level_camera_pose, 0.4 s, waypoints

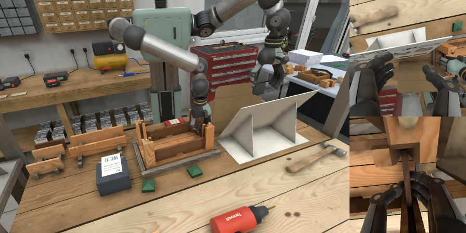R 107 552 793, 5 100 2, 94 -5 34, 6, tips 0 -13 144, 23 11 146, 0 11 146, -23 11 146. L 354 308 755, 0 100 0, -99 0 -10, 64, tips 0 42 145, 23 -40 147, 0 -40 147, -23 -40 147. Base. Camera 1498, -2 51 86, 100 4 0
R527638448505600502594495534006t500500500i500500500m500500500r500500500 L589577439500600500401500490064t500500500i500500500m500500500r500500500 B500500500

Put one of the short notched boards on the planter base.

R527639448505600502594495534008t500499500i500502500m500501500r500502500
